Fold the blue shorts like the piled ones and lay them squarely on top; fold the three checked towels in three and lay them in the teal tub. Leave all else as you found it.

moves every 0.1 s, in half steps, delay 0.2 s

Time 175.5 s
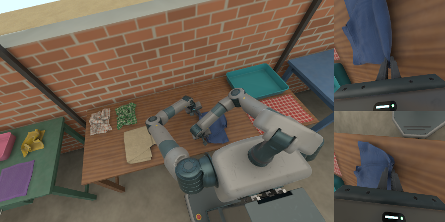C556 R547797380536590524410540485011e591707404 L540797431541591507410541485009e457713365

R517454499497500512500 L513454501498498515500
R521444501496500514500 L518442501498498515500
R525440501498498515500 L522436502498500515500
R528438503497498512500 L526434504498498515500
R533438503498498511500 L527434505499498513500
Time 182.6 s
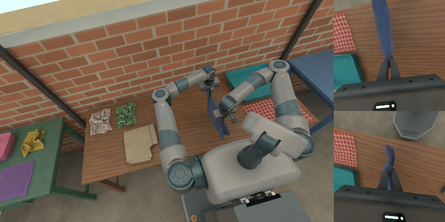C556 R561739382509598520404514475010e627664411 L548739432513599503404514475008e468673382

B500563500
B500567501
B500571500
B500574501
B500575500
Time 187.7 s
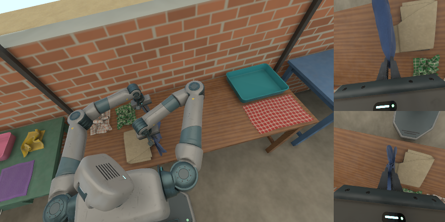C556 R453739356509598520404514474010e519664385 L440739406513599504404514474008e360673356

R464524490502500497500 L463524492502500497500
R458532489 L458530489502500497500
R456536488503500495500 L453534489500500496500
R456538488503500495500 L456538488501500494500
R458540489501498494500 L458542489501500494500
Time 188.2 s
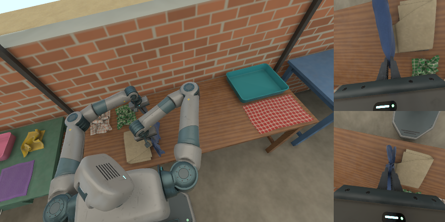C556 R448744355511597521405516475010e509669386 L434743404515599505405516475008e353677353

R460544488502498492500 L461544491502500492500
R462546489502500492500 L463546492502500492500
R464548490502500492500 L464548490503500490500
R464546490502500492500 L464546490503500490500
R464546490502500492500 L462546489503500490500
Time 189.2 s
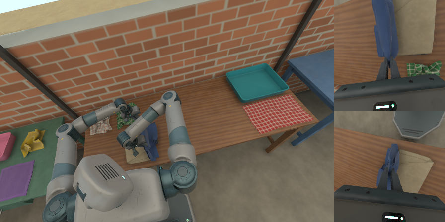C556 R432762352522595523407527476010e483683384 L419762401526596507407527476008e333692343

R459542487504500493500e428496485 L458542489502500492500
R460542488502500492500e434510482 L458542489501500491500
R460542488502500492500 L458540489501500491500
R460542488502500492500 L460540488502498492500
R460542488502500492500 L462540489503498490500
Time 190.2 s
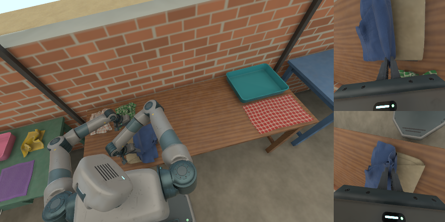C556 R415780348533591526411539477010e456691375 L401780397537592510411539477008e318704328

R473530491 L472528493501500494500
R479524492502500497500 L478524494
R487514495501500498500 L487514495502500497500
hold
hold
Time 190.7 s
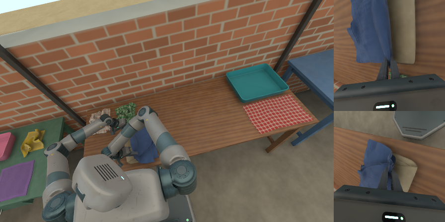C556 R408787346537589528413543477010e449695370 L395787395542590511413543477008e314708323

hold
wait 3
R501500498 L500500500
R497502501 L497500501
R492504502 L494502503
R489504503 L488504505
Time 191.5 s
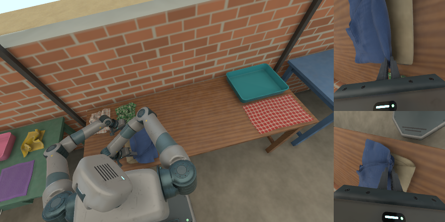C556 R407788346537589528413544477010e448696370 L394787395543590511413544477008e314708322

R488504505 L487504506
R488504505 L485504505
R491504504 L488502505
R492504502 L491502504
hold
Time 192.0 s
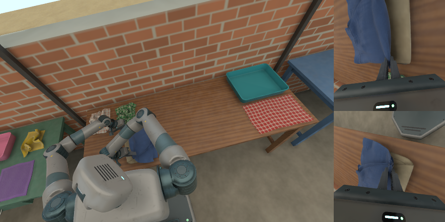C556 R405789347537589528413544477010e446696369 L391788396543590511413544477008e313708322

hold
hold
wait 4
R498498499500500500510 L498498499500500500510
R492498498500500500523 L492498498500500500525
R484496495 L484494495499500502500
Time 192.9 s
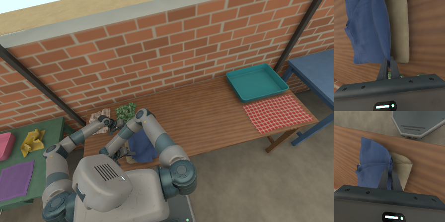C556 R404789347537589528413544477010e446696368 L390789396543590511413544477008e313708322

R475492492500500504507 L476490493500500504507
R465486489498500511500 L465484489499500506500
R456482488495500516506 L454482487498500511507
R452476488496500519500 L450478487496500514500
R450472487494500522505 L450474487495500516504
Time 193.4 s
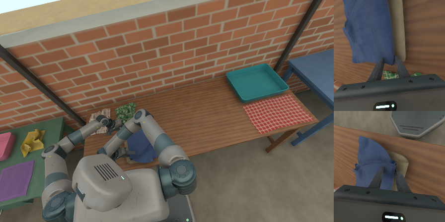C556 R399788346535590527412541477046e444696367 L386788395541591511412542477047e310706320

R452466488496500523500 L450466487494500518500
R453462489495500525505 L453460486496500519505
R462456489495500525500 L460456488495500520500
R473454491493500524500 L471454490495500520500
R485452494494500522500 L482452494495500520500
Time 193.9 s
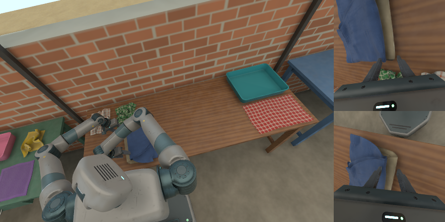C556 R389782344521595524407527475056e445692369 L375782393530595508408531476056e306699319

R494450499495500520500 L491450495496500519500
R500448500495500520500 L497448498496500519500
R504446500496500519503 L499446497494500518504
R506446501494500518500 L501446498494500518500
R506448501495500516500 L502448497495500516500
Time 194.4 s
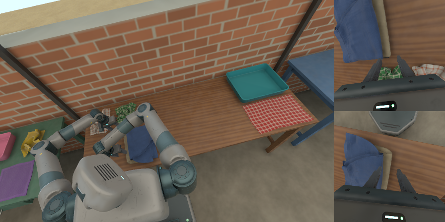C556 R386772343506598520404511474056e452687374 L371772392517598505405518475056e307691324

R508456502497500512500 L502454497496500514500
R507464500497500510500 L501462498497500510500
R505476499 L501476498498500508500
hold
hold
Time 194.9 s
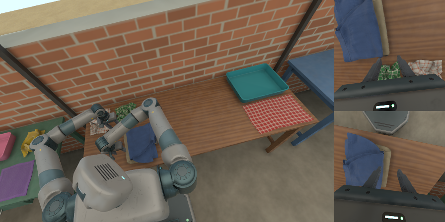C556 R387763344496598517403501474059e459683378 L371763392508600502404508475060e310685328

L501498498500500500500
hold
hold
L504498498
hold
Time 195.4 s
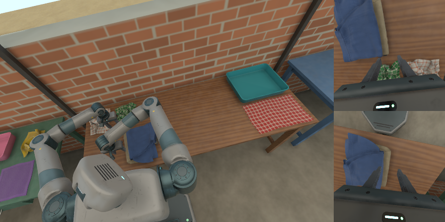C556 R387762343496599517403501474059e459683378 L371762392507600502404507475060e310685328

hold
hold
R503498499
R504498500 L505498499
L507498500
R505498499
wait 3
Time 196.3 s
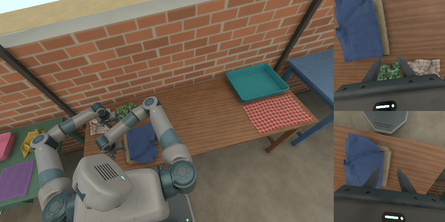C556 R387762344496599517403501474059e460683378 L372762392507600502404507474060e310685328

R518500497500500504500
R536500494497500510497
R560500489494500515500
R578500486492500518500
R591500484488500521500
R597504481487500522497
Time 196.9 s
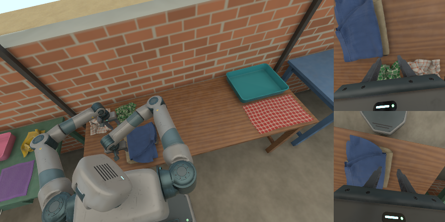C556 R395763343490598514404493474056e470685381 L372763392507600502404507475060e310685328

R599506482486500524500
R597506481487500525500
R594508483487500525500
R591508484487500525495
R585510485486500524500
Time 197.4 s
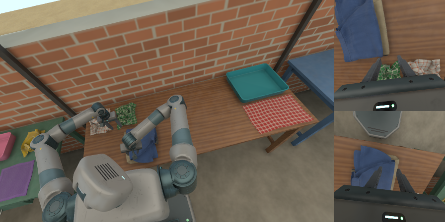C556 R414764340473596505406475476053e501691384 L372762392507600502404507475060e310685328

R582512488486500527500
R576514489485500529500
R573516490488500532497
R571518491487498534500
R568524491488498537500
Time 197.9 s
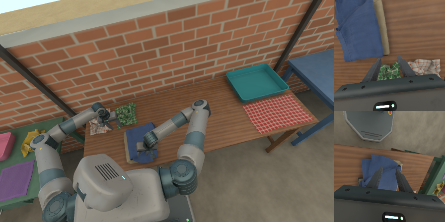C556 R430767338455589496413455479045e537698375 L372762392507600502404507475060e310685328

R563528491486496538500
R561534492486496538497
R557538494486496538500
R552540494488498537500
R543536495490498533500
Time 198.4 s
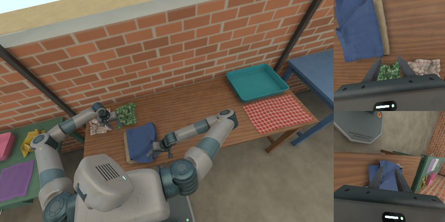C556 R443773336434574487428433482042e568698356 L372762392507600502404507475060e310685328

R533530496493498528500e509454508
R525526501495500525500
R520526502495500520497
R520524502494500518500e438442573
R515514502e447456557
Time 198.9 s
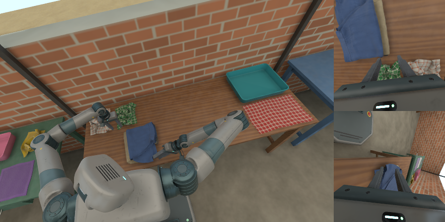C556 R451780336420556481445417487039e571690356 L372762392507600502404507474060e311685328

R511506497
hold
hold
hold
hold
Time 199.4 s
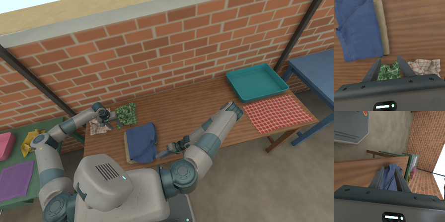C556 R453782336418553480448415488039e566685362 L372762392507600502404507475060e310685328

hold
hold
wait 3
R497500498
R495500497
hold
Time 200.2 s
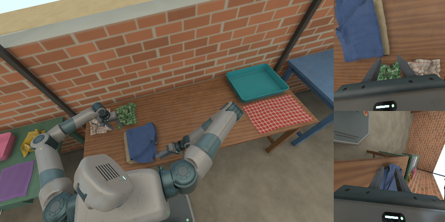C556 R452782336418553480448415488039e565685362 L372762392507600502404507475060e310685328

R498498496
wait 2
R493502496
R484508495
R472516493
R462522489
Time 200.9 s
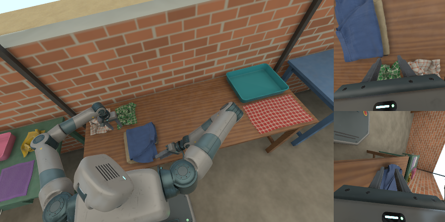C556 R451782336418553480448415488039e565686361 L372762392507600502404507475060e310685328

R456526488
R453528486
R452528488
R454526487
R461522491
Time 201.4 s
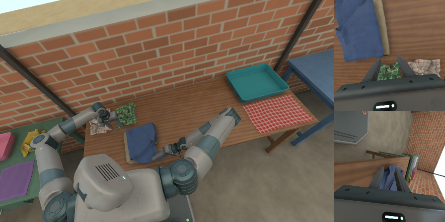C556 R444787334418554480448416488039e565700358 L372762392507600502404507474060e310685328

R470518492
hold
hold
R497500498
hold
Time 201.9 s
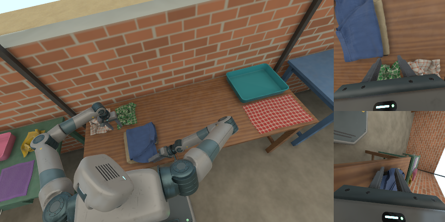C556 R438791333418554480448416488039e564709354 L372762392507600502404507474060e310685328

hold
hold
R498498496500500500481
hold
hold
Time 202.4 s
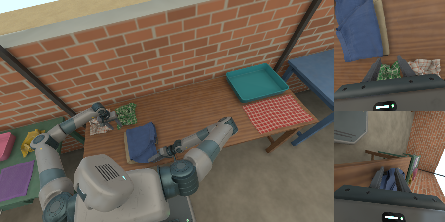C556 R437791333418553480448415488020e564710354 L372762392507600502404507474060e311685328

R500498496
R500498496502500501480
hold
hold
hold
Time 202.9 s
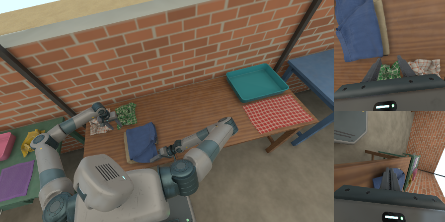C556 R437791333418553480448415487003e564710353 L372762392507600502404507475060e311685328

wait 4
R500498500
R503498502
R508500507
R511500509
R513500510
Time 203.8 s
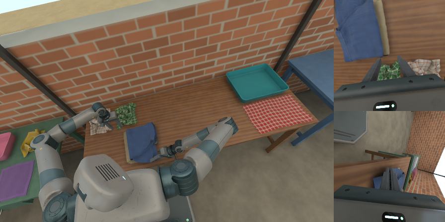C556 R438791333417553481448415487003e564708355 L372762392507600502404507474060e310685328

R513498513
R515498514
R517500515
R517500515
R515500514
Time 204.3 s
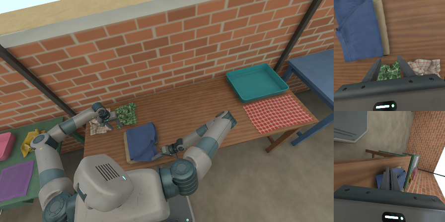C556 R441792337417553481449415487003e560701361 L372762392507600502404507474060e311685328

R513498510
R510500506
R507498504
hold
hold
